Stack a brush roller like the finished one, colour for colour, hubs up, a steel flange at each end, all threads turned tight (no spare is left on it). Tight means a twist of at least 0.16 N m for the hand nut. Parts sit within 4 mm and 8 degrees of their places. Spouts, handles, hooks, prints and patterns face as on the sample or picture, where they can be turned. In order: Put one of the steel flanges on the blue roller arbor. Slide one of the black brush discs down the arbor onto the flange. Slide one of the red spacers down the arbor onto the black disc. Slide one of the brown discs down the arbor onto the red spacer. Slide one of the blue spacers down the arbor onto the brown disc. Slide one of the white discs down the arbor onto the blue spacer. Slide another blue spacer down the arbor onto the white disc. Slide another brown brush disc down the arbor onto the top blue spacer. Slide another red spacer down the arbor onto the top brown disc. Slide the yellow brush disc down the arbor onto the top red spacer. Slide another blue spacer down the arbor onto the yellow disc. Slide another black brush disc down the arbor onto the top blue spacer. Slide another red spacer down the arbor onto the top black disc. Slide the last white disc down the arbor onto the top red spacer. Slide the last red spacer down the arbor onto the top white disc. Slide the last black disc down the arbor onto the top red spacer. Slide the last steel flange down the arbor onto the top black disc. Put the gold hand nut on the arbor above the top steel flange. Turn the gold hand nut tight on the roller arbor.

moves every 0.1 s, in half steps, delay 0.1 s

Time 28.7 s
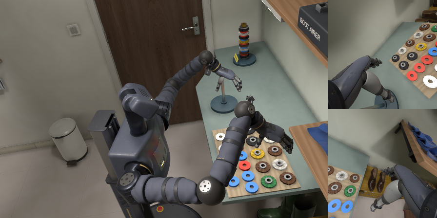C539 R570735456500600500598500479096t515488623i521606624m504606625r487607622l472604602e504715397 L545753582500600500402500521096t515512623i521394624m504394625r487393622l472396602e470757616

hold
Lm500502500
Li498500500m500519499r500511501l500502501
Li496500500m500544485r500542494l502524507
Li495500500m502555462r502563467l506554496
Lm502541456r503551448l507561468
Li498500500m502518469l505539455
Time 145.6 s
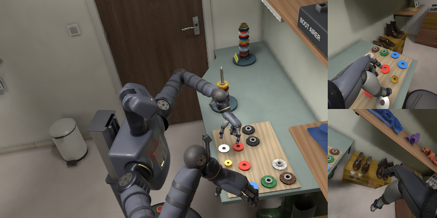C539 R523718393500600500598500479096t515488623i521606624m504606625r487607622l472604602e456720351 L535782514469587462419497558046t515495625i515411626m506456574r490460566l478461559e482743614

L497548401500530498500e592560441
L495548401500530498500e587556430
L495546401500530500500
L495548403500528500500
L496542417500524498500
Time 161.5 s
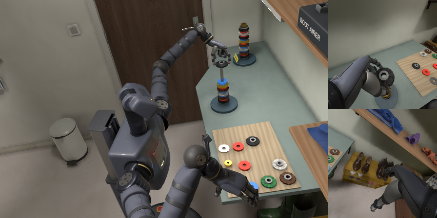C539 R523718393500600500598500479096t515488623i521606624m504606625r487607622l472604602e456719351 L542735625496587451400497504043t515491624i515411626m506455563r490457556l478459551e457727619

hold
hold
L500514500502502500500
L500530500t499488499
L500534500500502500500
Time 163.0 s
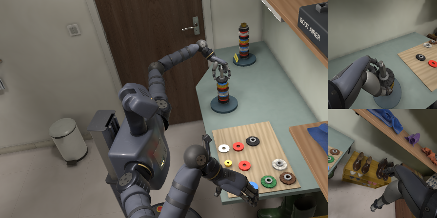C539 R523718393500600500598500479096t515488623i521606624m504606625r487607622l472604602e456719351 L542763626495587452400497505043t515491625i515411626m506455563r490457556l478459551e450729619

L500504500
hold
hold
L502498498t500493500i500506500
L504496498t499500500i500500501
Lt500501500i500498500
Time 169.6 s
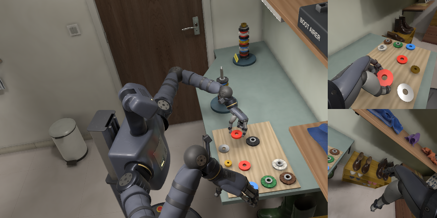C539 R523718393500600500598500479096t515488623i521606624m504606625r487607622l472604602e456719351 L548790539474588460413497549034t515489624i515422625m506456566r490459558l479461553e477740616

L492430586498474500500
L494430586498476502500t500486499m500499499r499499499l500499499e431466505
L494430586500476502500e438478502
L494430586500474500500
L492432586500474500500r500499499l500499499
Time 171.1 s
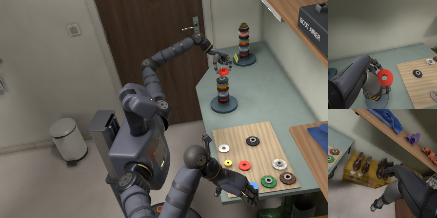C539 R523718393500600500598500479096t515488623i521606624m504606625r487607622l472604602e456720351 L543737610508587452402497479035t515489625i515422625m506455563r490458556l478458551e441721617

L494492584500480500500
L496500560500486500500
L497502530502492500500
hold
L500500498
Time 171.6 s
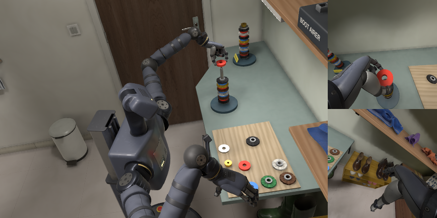C539 R523718393500600500598500479096t515488623i521606624m504606625r487607622l472604602e456720351 L542735627514587454406497465035t515489625i515422625m506455563r490458556l478458551e442720616

hold
hold
hold
L500518500
L500534500
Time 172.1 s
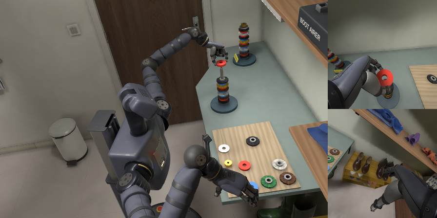C539 R523718393500600500598500479096t515488623i521606624m504606625r487607622l472604602e456720351 L542736627514588454406497465035t515489625i515422625m506455563r490458556l478458551e442720616

L500536500
L500534500
L500536500
L500540500
L500556500
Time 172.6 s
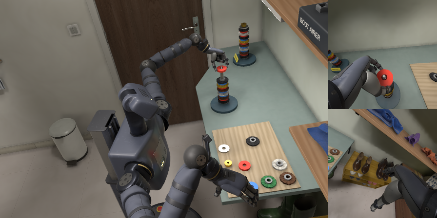C539 R523718393500600500598500479096t515488623i521606624m504606625r487607622l472604602e456720351 L543746627514588454406497465035t515489625i515422625m506455563r490458556l478458551e439722617

L500570500
L500560500
L500540500
L498518500
hold
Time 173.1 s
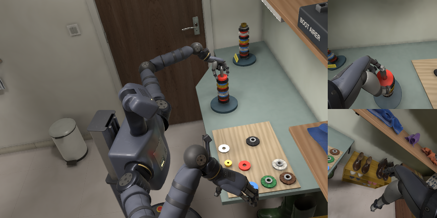C539 R523718393500600500598500479096t515488623i521606624m504606625r487607622l472604602e456720351 L543760627514588454406497465035t515489625i515422625m506455563r490458556l478458551e437725617

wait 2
Lt501490499i501510499
L498498498t500497500i500503500
Lt500501500i500499500
Lt500502500i500498500
Lt500504500i500497500
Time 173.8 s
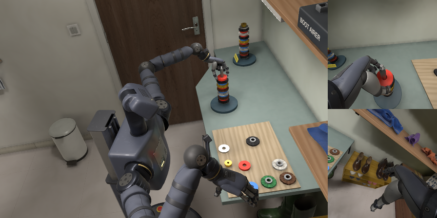C539 R523718393500600500598500479096t515488623i521606624m504606625r487607622l472604602e456720351 L542760626514588454406497465036t515489625i515421625m506455563r490458556l478458551e437725617

Lt500504500i500497500
Lt500504500i500493500m500501505r500500503l500502504
Lm500502507r500501504l500501503
L500496502m500502507r500502507l501502506
L500476502t500508500i500491500m500500506r500500504l501500503
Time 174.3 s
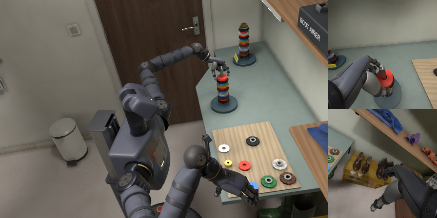C539 R523718393500600500598500479096t515488623i521606624m504606625r487607622l472604602e456720351 L542760626514588454406497465044t515495625i515413625m506457569r490458559l478459554e437725616

L500450500m500499504r500500504l500500503
L498420500m500499503r500500502l500500502
L500402498r500500502
L510408475498506500500r500500502
L521430448498512500500l501500501
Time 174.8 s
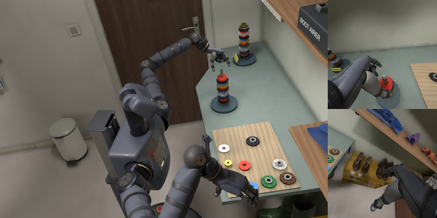C539 R523718393500600500598500479096t515488623i521606624m504606625r487607622l472604602e456720351 L542741626514588454406497466056t514502625i515405625m506457574r490459564l478460558e439722616

L529468424500514500500r500501501
L537502407500514500500r500501501l500501501e522496502
L538526399500512500500l500501501e520498502
L538538401500512500500e522500502
L535546405498512500500e526510504
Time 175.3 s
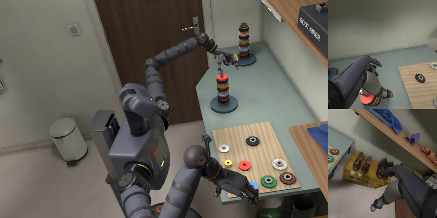C539 R523718393500600500598500479096t515488623i521606624m504606625r487607622l472604602e456720351 L551739603508588453403497477056t515502625i515405625m506457574r490460566l478461560e446721617

L535552407498512500500e532512505
L537554409500510500500
L535552409500512500500
L535552409500512498500
L535552409500512498500
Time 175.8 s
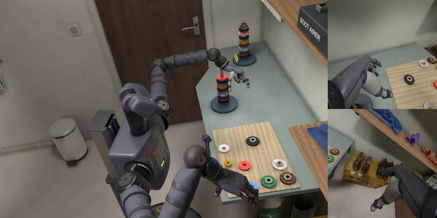C539 R523718393500600500598500479096t515488623i521606624m504606625r487607622l472604602e456719351 L560752578503588452401497488056t515502625i515405625m506457574r490460566l479461560e456724618

L535552409498512500500
L535552409498510500500
L537552409500510500500
L535552407500512500500
L535552407500512500500
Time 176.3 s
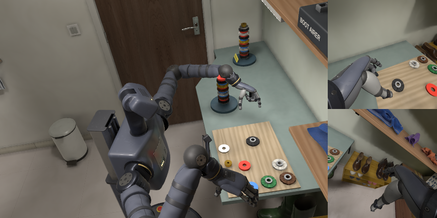C539 R523718393500600500598500479096t515488623i521606624m504606625r487607622l472604602e456719351 L569767553497587452400496499056t515502625i515405625m506457574r490460566l479461560e475737617

L535552409500512498500
L535552409500512498500
L535552409500510500500
L535552409500510500500
L535552407500512500500e564546444
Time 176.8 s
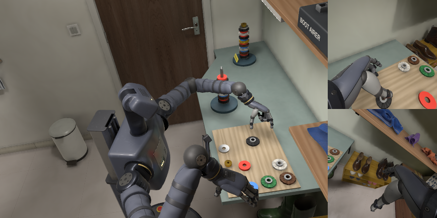C539 R523718393500600500598500479096t515488623i521606624m504606625r487607622l472604602e456719351 L579781529492587452401496510056t515502625i515405625m506457574r490460566l479461560e496755606

L535552409500512498500
L535552409500510498500
L535552409500510500500
L533550411500512500500
L527542428500510498500
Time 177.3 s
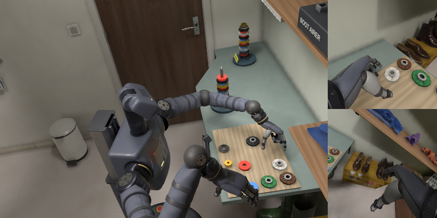C539 R523718393500600500598500479096t515488623i521606624m504606625r487607622l472604602e456720351 L588795504486587453402496521056t515502625i515405625m506457574r490460566l479461560e512767589

L519530448500506498500
L511514473
hold
hold
hold
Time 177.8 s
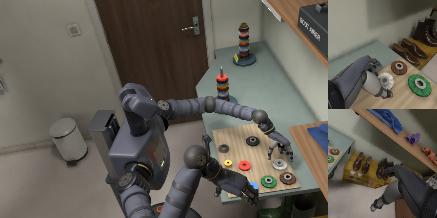C539 R523718393500600500598500479096t515488623i521606624m504606625r487607622l472604602e456720351 L591801494485588454403497525056t515502625i515405625m506457574r490460566l479461560e518772578

L498520502
L496538502
L496542502
L498534502t500497500i500504500
L498520500t500496500i500505500
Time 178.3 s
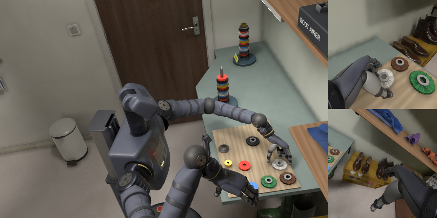C539 R523718393500600500598500479096t515488623i521606624m504606625r487607622l472604602e456720351 L591808495485588454403497525056t515502625i515405625m506457574r490460566l479461560e516774579

L498508500
L500502500t500496500i500504500
Lt500496500i500505500
Li500505500
Lt500496500i500505500
Lt500496500i500506500
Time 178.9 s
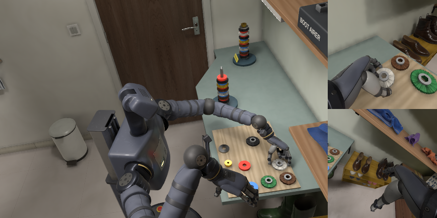C539 R523718393500600500598500479096t515488623i521606624m504606625r487607622l472604602e456720351 L591809495486587454403497525046t515495625i515411625m506457574r490460566l479461560e516775578

hold
Lt500498500i500504500
Lt501494500i500509500m500500498r500500498l500500498
Lt501489500i501513500m500500497r500500497l501500497
Lt501488500i501514500m500500497
L498498500t500487500i500515500m500500497r500500497l501499497
L498482500i500514500m500500497r500500497
L500462502m500500497l501499498
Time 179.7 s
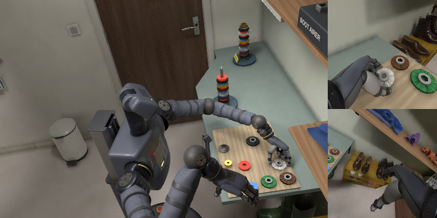C539 R523718393500600500598500479096t515488623i521606624m504606625r487607622l472604602e456720351 L590809495485588454403497525043t515493625i515414625m506456570r490460562l479461556e516775579

L496434516500496500500m500500497r500500497l500500498
L487418533500492500500e495462536
L476422560500486500500m500500497r500499497l500500498e479456556
L468438583500482500500
L463446593498480500500m500500497r500499498l500499498
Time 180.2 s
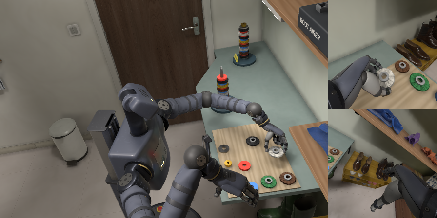C539 R523718393500600500598500479096t515488623i521606624m504606625r487607622l472604602e456720351 L587792504489588453402497517043t514493625i515414625m506456566r490460559l479460553e514768586

L463450593498480502500
L465450591500480502500
L465448591500478500500m500499499r499499499l500499499
L463448593500478500500
L463448593500480502500
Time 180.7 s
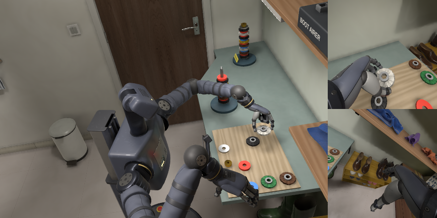C539 R523718393500600500598500479096t515488623i521606624m504606625r487607622l472604602e456720351 L579779527498587451400497499043t514493625i515414625m506456563r490459557l478459551e498756605

L463448593500480502500r500498499
L463448591502480500500
L463448591502480500500
L465448591500478500500
L465450593500478500500
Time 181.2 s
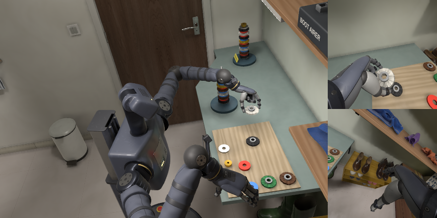C539 R523718393500600500598500479096t515488623i521606624m504606625r487607622l472604602e456720351 L568764554509587452403497477044t514493625i515414625m506455563r490457556l478458551e477738616

L463450593500480502500e417438506
L463448593500480502500e422452501
L465448591500478500500e426460497
L465448591500478500500e432466494
L465448593500478500500
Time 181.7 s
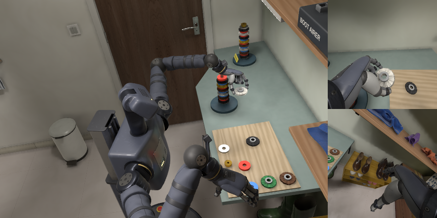C539 R523718393500600500598500479096t515488623i521606624m504606625r487607622l472604602e456720351 L559750579518587455409497458044t514493625i515414625m506455563r490457556l478458551e454723618

L463450593500480500500
L463452593500480500500
L463458595500478500500
L463464597502478502500
L462476599502478502500
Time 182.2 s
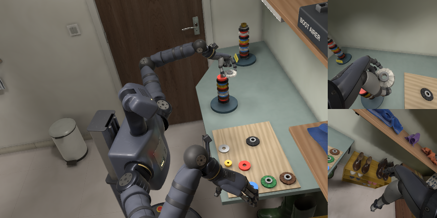C539 R523718393500600500598500479096t515488623i521606624m504606625r487607622l472604602e456720351 L550738605527587459419497441044t514493625i515414625m506455563r490457556l478458551e440717615

L463486595500478500500
L468496579500482500500
L477500556500488500500
L489502529
L497502508502498500500
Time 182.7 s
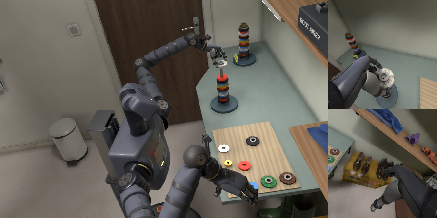C539 R523718393500600500598500479096t515488623i521606624m504606625r487607622l472604602e456720351 L542735626533587463430497429044t514493625i515414625m506455563r490457556l478458551e432716613

hold
hold
L502514500
L502530502500498500500
L502536502
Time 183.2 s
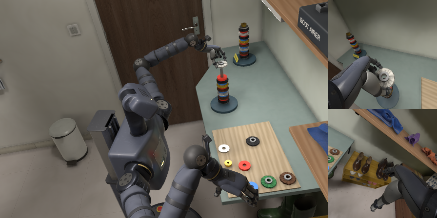C539 R523718393500600500598500479096t515488623i521606624m504606625r487607622l472604602e456720351 L542738626533587464430497429044t514493625i515414625m506455563r490457556l478458551e432716613

L500532500
L498532498
L498534500
L500546500
L500558498
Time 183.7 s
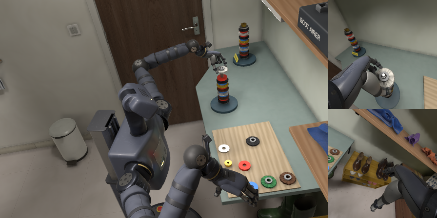C539 R523718393500600500598500479096t515488623i521606624m504606625r487607622l472604602e456720351 L542747626533587464430497428043t514493625i515414625m506455563r490457556l478458551e430717613

L500550500
L500532498
L500516498
hold
hold
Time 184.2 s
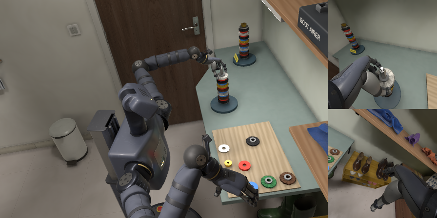C539 R523718393500600500598500479096t515488623i521606624m504606625r487607622l472604602e456720351 L542757626533587464430497428043t514493625i515414625m506455563r490457556l478458551e429719613

hold
L500498500t501493500i501507500
Lt500499500i500500501
Lt500502500i500498500
L500498500t500503500i500498500
L500498500t500504500i500497499
Lt500505500i500494500m500501503r500501502l500501501
Lt501504500m500501506r500504504l501502505
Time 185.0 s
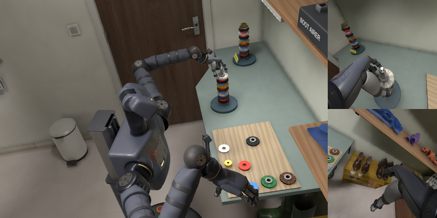C539 R523718393500600500598500479096t515488623i521606624m504606625r487607622l472604602e456720351 L542756626533587464430497428048t514496625i515411626m506455563r490457556l478458551e429719613

L500484500t501503500r500501505l500501504
L498458500m500500506r500501503l501502504
L498428500500502500500m500500506r500499504l500501504
L498406498500506500500m500500505r500501505l501501504
L502414476500516500500t500497500i500504500r500501505l500500503
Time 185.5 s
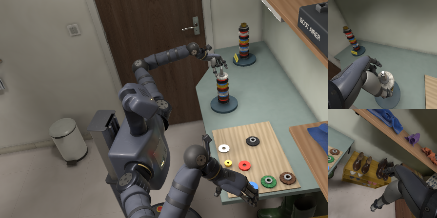C539 R523718393500600500598500479096t515488623i521606624m504606625r487607622l472604602e456720351 L542748626533587464430497429055t515501625i515405626m506457571r490459561l479461556e430718613

L505442444500530500500
L510478417500536500500t500497500
L509508402500536500500t500497500i500503500
L510530396498532500500t500501500i500499500
L510542398498530500500t500496500i500504500m500500499r500500499
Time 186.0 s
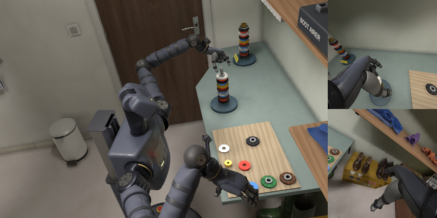C539 R523718393500600500598500479096t515488623i521606624m504606625r487607622l472604602e456720351 L543736610523588458415497448049t515497625i515410626m506457574r490460566l478461559e434719615

L507550402500530500500t500498500i500502500m500500501r500499500
L509554404500530500500m501500500
L509556406498530500500t501493500i501507500m500500498r500500498l501499498
L509556406498532500500t500499500i500502500m500500499r500501500l501500500
L509556406500532500500t500494500i500506500m500500499r500500499l500500499
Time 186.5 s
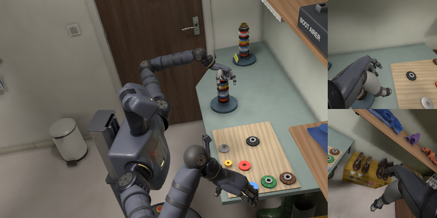C539 R523718393500600500598500479096t515488623i521606624m504606625r487607622l472604602e456720351 L545749583510588453403497474043t515494625i515414626m507456574r490459566l478461559e439723617

L509556406500532500500t500503500i500496500m500500502r500500501l500500501
L507558406500530500500l500500501
L509556406500530500500
L509556406498530500500
L509556406498532500500
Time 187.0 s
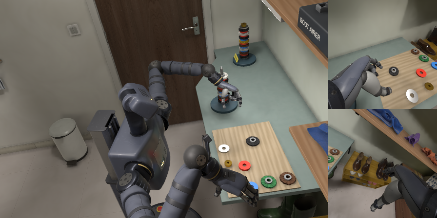C539 R523718393500600500598500479096t515488623i521606624m504606625r487607622l472604602e456720351 L546765558496588452400497503044t515494625i515413626m506457574r490460566l479461559e453727619

L509556406500532500500
L507556404500530500500
L507556404500530498500
L509558404500530498500
L509558406500530500500
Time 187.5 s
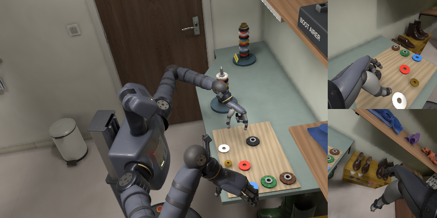C539 R523718393500600500598500479096t515488623i521606624m504606625r487607622l472604602e456720351 L548780532482587455405497532045t516494625i515412626m506457575r490460566l479461559e475738617

L509556406500530500500
L507554406500530500500e585554452
L507554404500530500500e582552446
L508546418500526498500e567546446
L504538438500520498500e548534456
